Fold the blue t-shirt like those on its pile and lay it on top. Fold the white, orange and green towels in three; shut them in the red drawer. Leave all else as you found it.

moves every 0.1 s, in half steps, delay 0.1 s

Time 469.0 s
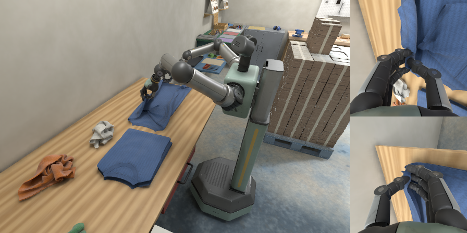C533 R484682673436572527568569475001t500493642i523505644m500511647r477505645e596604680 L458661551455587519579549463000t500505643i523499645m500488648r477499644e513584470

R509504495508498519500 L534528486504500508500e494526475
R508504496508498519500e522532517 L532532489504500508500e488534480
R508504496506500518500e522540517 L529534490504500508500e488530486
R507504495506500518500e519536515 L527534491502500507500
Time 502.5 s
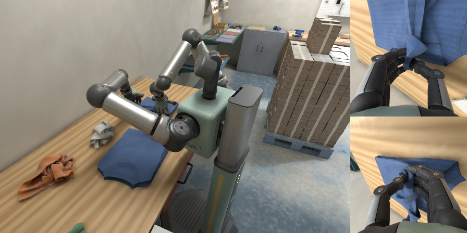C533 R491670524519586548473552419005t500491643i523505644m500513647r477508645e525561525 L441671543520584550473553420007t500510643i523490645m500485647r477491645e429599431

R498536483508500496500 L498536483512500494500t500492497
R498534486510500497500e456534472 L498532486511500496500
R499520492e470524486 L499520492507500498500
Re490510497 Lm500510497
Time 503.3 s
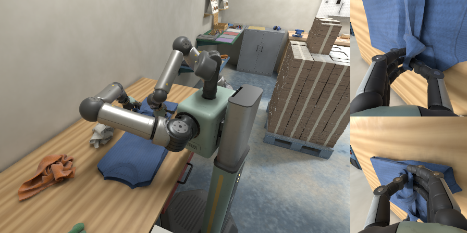C533 R490679520522581555474559423005t500491643i523505644m500513647r477508645e514568518 L439679539523579558476562425006t500509643i523490646m500485647r477491645e424608423

R502500501 L502500501i500504498
R502500504 L500500503r500504498
Lm500510496
R502498501
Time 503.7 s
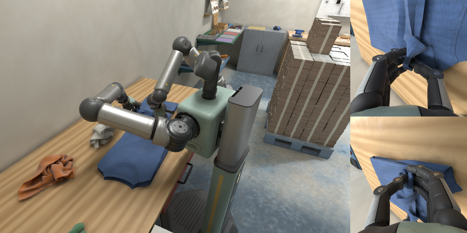C533 R490679520522581555474559423005t500491643i523505644m500513647r477508645e514568518 L439680539523579558476562425006t500509643i523491646m500485648r477491645e424608423

Lt500491496r500503499
hold
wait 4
R504504498 L501502498
R505508497 L502508497
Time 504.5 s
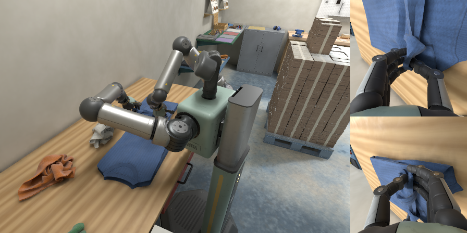C533 R490679520522581555474559423005t500491643i523505644m500513647r477508645e514568518 L439680539523579558476562425006t500509643i523491645m500486647r477492645e424608423

L502506497
hold
hold
hold
hold
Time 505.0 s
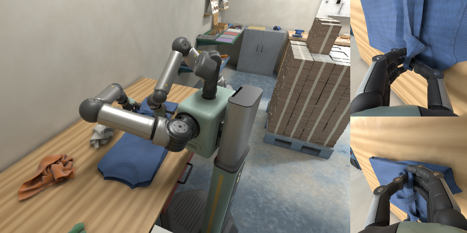C533 R490681520522581555474559423005t500491643i523505644m500513647r477508645e513569518 L439681539523579558476562425006t500509643i523491645m500486647r477492645e424608423

hold
R504500501 L504498501
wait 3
Rt500507497m500492497 Lt500492497
Rt500506498i500501501r500499500 Lm500510497
R503498502t500505498m500493498 L503498502t500493497i500503499m500509497r500502499
R505496504t500501500i500504502m500496499r500502501 Lt500498499i500501500m500506498r500499500
R505496504t500495501i500507501m500500499r500505501 L503496502t500505501i500495501m500501499r500495501
R503496502t500492501i500509501m500502499r500507501 L503496502t500508501i500494501m500499499r500493501
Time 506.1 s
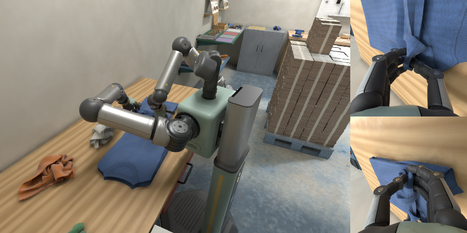C533 R490680520522581555474559423006t500490644i523508645m500514647r477509646e514569518 L439681539523579558476562425007t500510643i523490646m500486648r477491645e424608423

R503496502i500506501m500501499r500505501 L505496504t500507501
R505496504t500491501i500506501m500504500r500506500 L505496504t500509501i500494500m500496499r500494500
R505496504t500496500i500503500m500502500r500503500 L503496502t500504501i500497500m500498500r500497501
R502496504t500495500i500506500m500505500r500505500 L503496502t500505500i500495500m500495500r500495500
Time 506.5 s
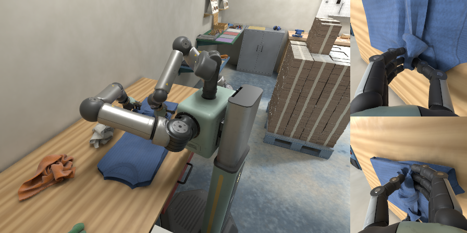C533 R491680521522581555474559423017t500482645i523515647m500516646r477516647e514568519 L439680540523579558476562425018t500519645i523484646m500483646r477484646e424608424

R502496504t500498500i500503500m500503500r500503500 L503496502t500502500i500497500m500497500r500497500
R505496504t500495500i500506500m500505500r500505500 L502496504t500505500i500494500m500494500r500494500
Rt500497500i500503500m500503500r500503500 L502496504t500502500i500498500m500498500r500498500
R503498502t500494500i500505500m500505500r500505500 L505496504t500505500i500495500m500495500r500495500
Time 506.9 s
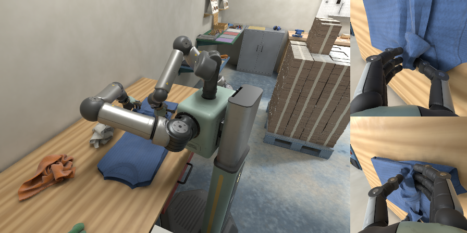C533 R491679522522581555474559423025t500478645i523520646m500521646r477520647e515568519 L439680540523579558476562425026t500523645i523479647m500479647r477479647e424608424

R503496505t500497500i500502500m500502500r500502500 L505496504t500502500i500498500m500498500r500498500
Rt500495500i500505500m500505500r500505500 L503496502t500505500i500495500m500495500r500495500
R505496504t500498500i500503500m500503500r500503500 L503496502t500502500i500498500m500498500r500498500
Rt500495500i500506500m500505500r500506500 L503496502t500505500i500495500m500495500r500495500
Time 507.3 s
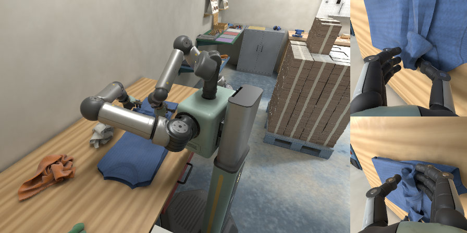C533 R491679522522581555474559423034t500474645i523525646m500525647r477525647e515567520 L440679541523579558476562425034t500526645i523475647m500475647r477475647e424608425

R503496502t500493500i500506500m500506500r500506500 Lt500507500i500494500m500494500r500494500
Rt500494500 L504498501i500494500
Ri500503500r500503500
R503500500
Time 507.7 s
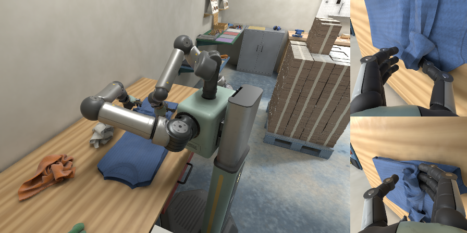C533 R491678523522581555474559423045t500468645i523531647m500531647r477531647e516567520 L440679541523579558476562425045t500532645i523469647m500469647r477469647e424608425

hold
R502500501493500502500t500497500i500503500m500503500r500503500 L503498500493500502500t500503500i500497500m500497500r500497500
R499498502484500508500t500496500i500504500m500504500r500504500 L503496500481502508500t500504500i500496500m500496500r500496500
R499496504477500510500t500497500i500503500m500503500r500503500 L503494500473500512500t500503500i500497500m500497500r500497500e528452558
R498498506474500510500t500495500i500505500m500505500r500505500 L506494499472500513500t500505500i500495500m500495500r500495500
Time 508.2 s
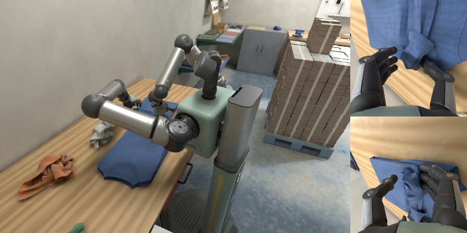C533 R490678523520584550473554420050t500465645i523533647m500533647r477533647e518566525 L440679541521583552474556422050t500535645i523467647m500467647r477467647e426605429

R498498503474500510500t500497500i500503500m500503500r500503500 L504496498472500513500t500502500i500498500m500497500r500497500
R498498503474500510500t500495500i500505500m500505500r500505500 L504498498471500510500t500505500i500495500m500495500r500495500
R496500505474500510500t500498500i500502500m500502500r500502500 L503498500471500510500t500502500i500498500m500498500r500498500
R498502506473500512500t500495500i500505500m500505500r500505500 L504500501470500512500t500505500i500495500m500495500r500495500
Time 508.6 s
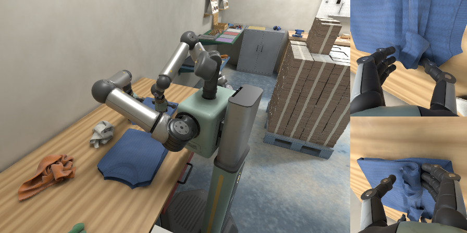C533 R489678523513594533470535411058t500462645i523537647m500537647r477537647e525566541 L440678540513593533470536412058t500538645i523463647m500463647r477463647e433595442

R498502506473500512500t500497500i500502500m500502500r500502500e545514572 L506500502472500513500t500503500i500498500m500498500r500498500
R499504504471500510500t500494500i500505500m500505500r500505500 L506502502472500513500t500506500i500495500m500495500r500495500
R498506503471500510500t500497500i500502500m500502500r500502500 L504504501472500513500t500503500i500498500m500498500r500498500
R498508503473500512500t500495500i500505500m500505500r500505500 L503506502471500510500t500505500i500495500m500495500r500495500
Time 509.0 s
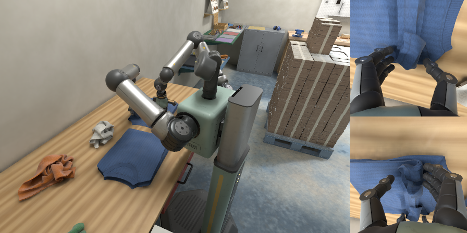C533 R488679524505599512468513406065t500458645i523541647m500541647r477541647e535569557 L441679540505599512468513406065t500542645i523459647m500459647r477459647e444591458

R498506503473500512500t500498500i500502500m500502500r500502500 L503504502473500512500t500502500i500498500m500498500r500498500
R497504500471500510500t500495500i500505500m500505500r500505500 L504504498473500512500t500505500i500495500m500495500r500495500
R497502490477500510500t500497500i500502500m500502500r500502500e536528542 L502500491477500510500t500503500i500498500m500498500r500498500
R495500478485500506500t500496500i500504500m500504500r500504500e512514517 L498498480487500507500t500504500i500496500m500496500r500496500
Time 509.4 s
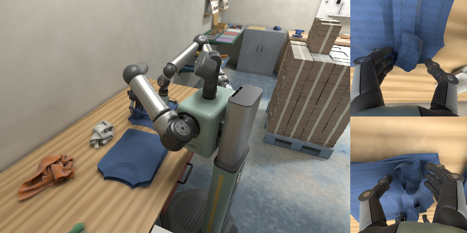C533 R487680525497599490467490406073t500454645i523544647m500545647r477545647e546577572 L441680540497599490468490406073t500546645i523455647m500456647r477456647e459591474

R489498468492500504500t500498500i500502500m500502500r500502500 L492498471492500504500t500502500i500498500m500498500r500498500
R486498466496500502500 L488498467493500502500
R489498468496500502500t500501500i500499500m500499500r500499500 L491498470t500500499i500501500m500501500r500501500
R491498473496500502500t500501500i500499500m500499500r500499500 L494498472496500502500i500501500m500501500r500501500
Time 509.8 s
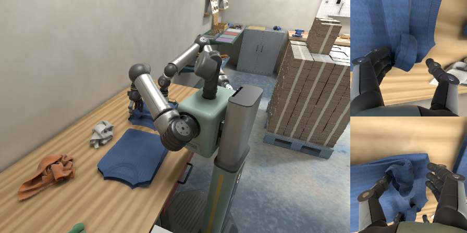C533 R485681519493598482468481407079t500451645i523547647m500547647r477547647e546578574 L440680536493598482468481407079t500549645i523452647m500452647r477453647e463591477

R492498471496500502500t500502500 L494498472496500502500t500499500m500500499e496490492
R491498470496500502500t500506500i500498500m500498500r500498500 L491498470496500502500t500495500i500502500m500502500r500502500
R489498468496500502500t500502500 L489498468496500502500t500499500i500501500m500501500r500501500
R489498468496500502500t500503500i500498500m500498500 L489500468496500502500t500499500m500502500
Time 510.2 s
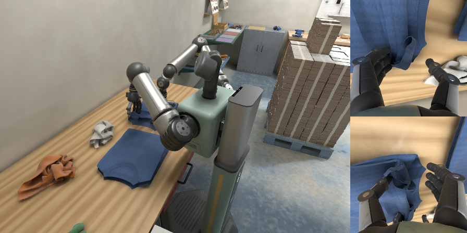C533 R483680513492597479468478408076t500453645i523547647m500547647r477547647e543579573 L438680530492597479468478408078t500548645i523453647m500453646r477453647e461588474

R489498468t500499500 L491500470t500495500i500503500m500504500r500503500
R491500470499500502500t500501500 L492498471499500502500t500499500m500503500
R491500470499500502500t500505500i500497500m500497500r500497500e480498487 L491498470i500501500m500502500r500502500
R491498470t500502500e480498487 L491500467497500500500t500495500i500504500m500504500r500504500
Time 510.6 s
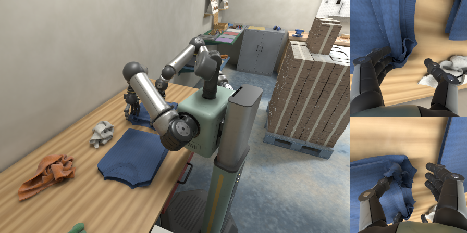C533 R480681507491597477469476408073t500454645i523545647m500545647r477545647e538580571 L435680524491597477468475408071t500544645i523455647m500456646r477456647e458587470

R491498470497500500500i500499500m500499500r500499500e480500487 L492500468t500498500i500503500m500503500r500503500
R491500470t500505500i500497500m500497500r500497500 L491500470t500497500i500501500m500501500r500501500
R491502470t500501500i500499500m500499500r500499500 L491500470499500502500t500494500i500503500m500503500r500504500
R491502470499500502500r500500499 L492500468t500498500r500503500
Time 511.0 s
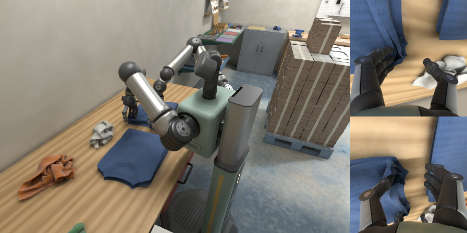C533 R478681500491597476469474409068t500457645i523543647m500543647r477543647e534579567 L433680517490597476468474409067t500542645i523458647m500458647r477458647e454585465

R492500471t500504500i500497500m500497500r500498500 L491500470t500497500r500502500
R492498471499500502500t500501500i500499500m500499500r500499500 L491500470497500500500t500500501i500501500r500501500
R493500477 L494500475t500498500i500501500r500501500
Rt500505499i500497500m500497500r500497500 Lt500501500i500502500m500502500r500502500
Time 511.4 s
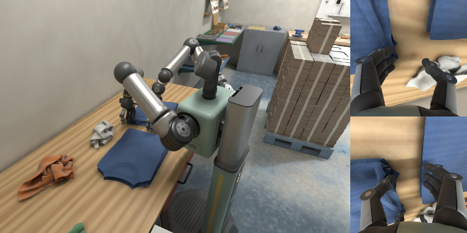C533 R476681494490596475469473409063t500460645i523541647m500541647r477541647e529580564 L431681511490596475469473409061t500539645i523460647m500460647r477460647e451584460

Rt500501500i500499500m500499500r500499500 Lt500501500
Rt500502500i500499500m500499500r500499500 L503498500t500501500m500501500r500501500
R503498500t500498500i500499500m500499500r500498500
hold
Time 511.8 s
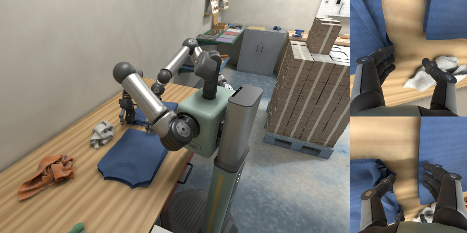C533 R475681493490596475469473409060t500462645i523539647m500539647r477540647e528580564 L430681510490596474469472409060t500540645i523462647m500462647r477462647e450584459

hold
R500498497i500499500m500499500 L500498497
hold
hold
hold
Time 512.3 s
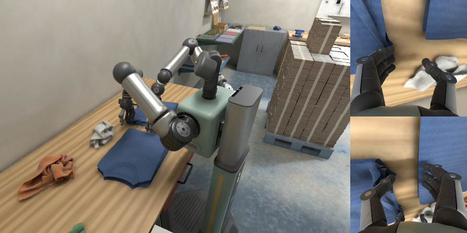C533 R475681493490596475469473409060t500460645i523538647m500539647r477538647e528580564 L430681509490596474469472409060t500540645i523462647m500462647r477462647e450584459

R501464498 L501466498e520476498
R501432498500502500500t500498500i500502500m500502500r500502500 L501434498t500502500i500498500m500498500r500498500e542452495
R504434498501512498500t500497500 L502434497504510498500t500503500m500497500r500497500e531456487
R503450502505522494500t500498500 L501452496507522495500t500502500m500498500r500498500
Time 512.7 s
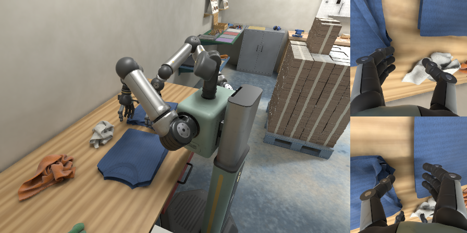C533 R475672493490596475467473410062t500460645i523539647m500539647r477539647e532576563 L430672510490596475467473409061t500540645i523461647m500461647r477461647e455578458

R495464509508526493500t500495500i500504500m500504500r500504500 L494466495506526492500t500504500i500496500m500496500r500496500
R493472515508528493500t500498500i500502500m500501500r500501500 L490474497506528492500t500502500i500498500m500499500r500499500
R495476522509530492500t500495500i500504500m500504500r500504500e508482483 L487476500508530493500t500505500i500495500m500496500r500496500
R496476527509530492500t500499500i500501500m500501500r500501500e508482483 L487476500509530492500t500502500i500499500m500499500r500499500
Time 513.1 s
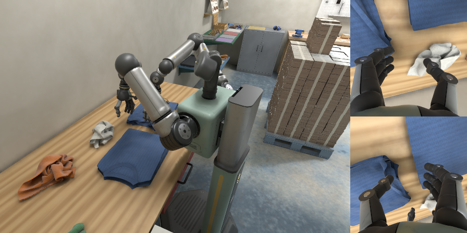C533 R475664496490598482448480417067t500457645i523542647m500542647r477542647e535572561 L429665509490598482448480417067t500543645i523458647m500458647r477458647e456572452

R495478535509530492500t500496500i500504500m500505500r500505500e507486491 L486476499509530492500t500505500i500496500m500495500r500495500
R493482541508530493500t500499500i500501500m500502500r500502500e505490494 L482480501508530493500t500502500i500499500m500498500r500498500
R491486549508530493500t500495500i500505500m500505500r500505500e507492495 L478486503506530492500t500505500i500495500m500495500r500495500e486504486
R492486555508530493500t500498500i500501500m500501500r500501500 L476488501507528491500t500502500i500498500m500498500r500498500e478512485
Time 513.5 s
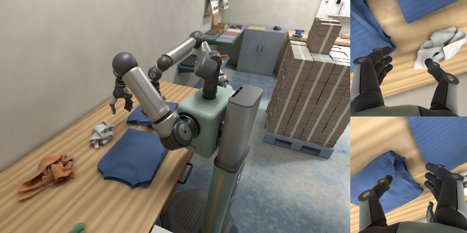C533 R473660504493599490429488430073t500454645i523544647m500545647r477545647e537568558 L425660510493599490429488430074t500547645i523456647m500455647r477455647e455569446

R490488561509530492500t500495500i500505500m500504500r500504500 L472488500509530492500t500505500i500495500m500495500r500495500e476514486
R488490562509530492500t500498500i500501500m500501500r500501500 L470490502508530493500t500502500i500498500m500499500r500499500e476516488
R488494570509530492500t500495500i500505500m500504500r500504500 L468492502508530493500t500505500i500495500m500496500r500496500e481516495
R488496570508528493500t500493500i500507500m500507500r500507500 L469496503508528493500t500507500i500493500m500493500r500493500e483516499
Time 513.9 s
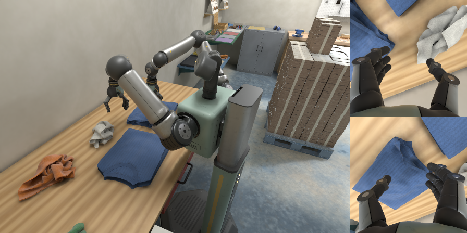C533 R470658519498600497414496448079t500451645i523548647m500548647r477548647e538567557 L418658510497600497415496448081t500550645i523452647m500452647r477452647e450572443

R495498542505516497500t500490500i500510500m500510500r500510500 L482498501504516495500t500510500i500490500m500490500r500490500e489514501
R500498513t500489500i500510500m500511500r500511500 Lt500510500i500490500m500490500r500490500
R503498500
R502498497500500500500 L504498498502500501500
